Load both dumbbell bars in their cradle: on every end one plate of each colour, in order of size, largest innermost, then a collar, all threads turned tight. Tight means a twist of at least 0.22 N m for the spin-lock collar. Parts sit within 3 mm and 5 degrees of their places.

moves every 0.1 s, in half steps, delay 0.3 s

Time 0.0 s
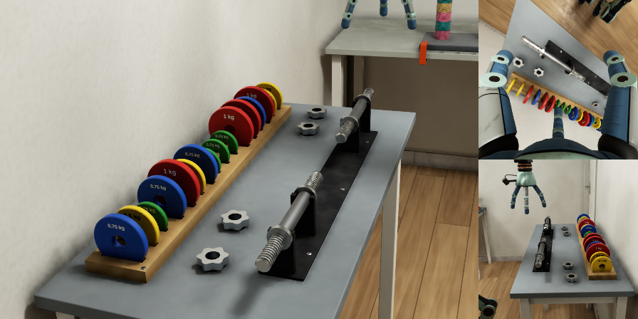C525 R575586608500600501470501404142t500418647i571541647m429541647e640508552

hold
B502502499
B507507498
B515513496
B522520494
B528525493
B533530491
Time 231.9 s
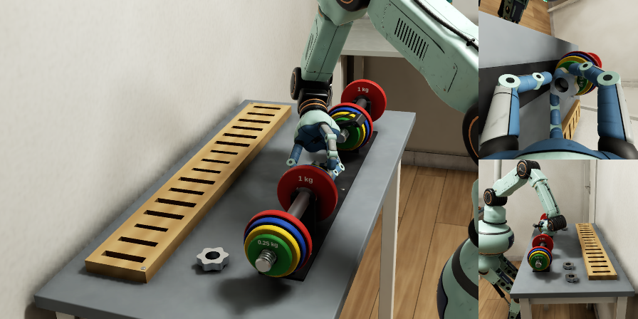C525 R533642530500543410429437469043t500478642i531509645m467510645e553550532

Ri516513499m484512499
Ri506505499m494505499
hold
R500498500
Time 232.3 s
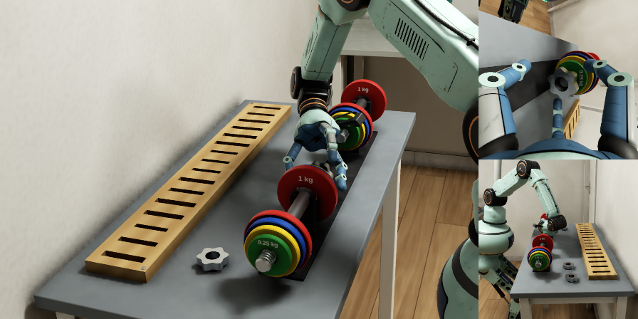C525 R533642530500543410429437470102t500441647i551529647m448529647e553550532

R503486503501500507500
R505472509501502516500
R505464511502502520500
R503460509502502520500
R497458506502502523500
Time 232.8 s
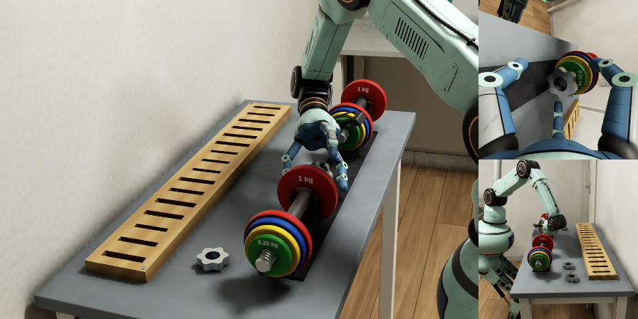C525 R534640531498543410431434469105t500440647i553530647m447530647e555548532

R493458501502502523500
R487454498502502523500
R485452495502502523500
R483454494502502523500
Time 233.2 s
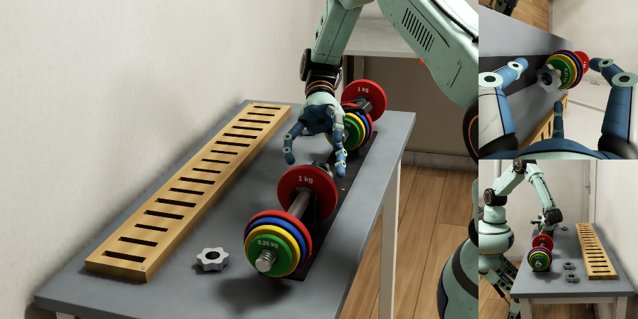C525 R533632532490544411442424469105t500440647i553530647m447531647e558541529

R483456494501502521500
R482462487500502523500
R482472478501504521500
R485486473501502518500
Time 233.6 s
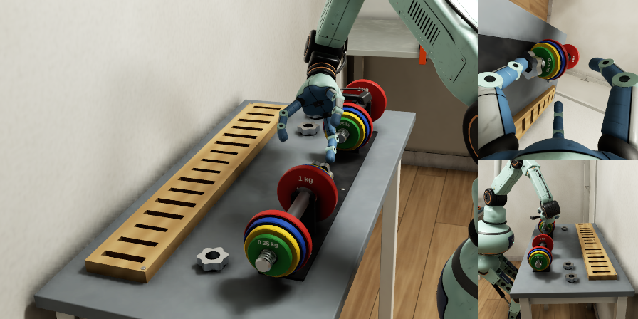C525 R530621531481543412456416468105t500440647i553530647m447531647e560534525

R486498471501502516500
R490504481
hold
R500500500
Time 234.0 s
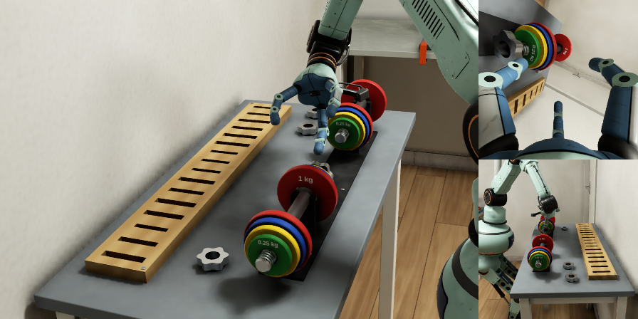C525 R526616526474541412468411468105t500440647i553530647m447531647e561530521

hold
R500502500
R499514501
R493526504
R480534508
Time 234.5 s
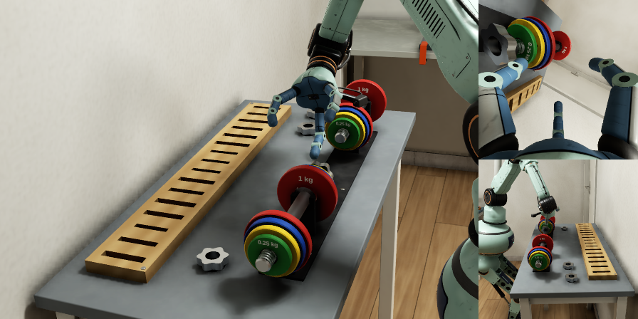C525 R525617525472540413470410468105t500440647i553530647m447531647e561530521

R469542511
R479554504
R499560496500500500500t500491499
R524552485t500490499
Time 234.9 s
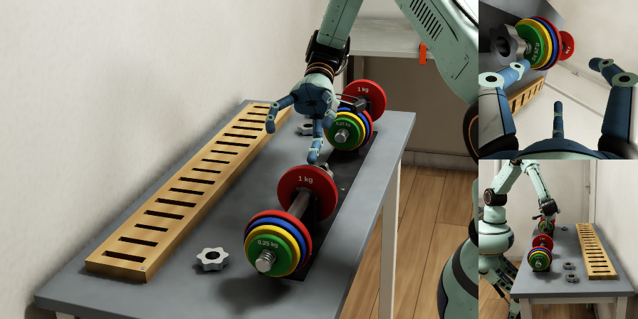C525 R522622526472540413470410468101t500446647i553530647m447531647e558535524

R543538478t500491499
R557514476
R557488476
R540464478t500504501
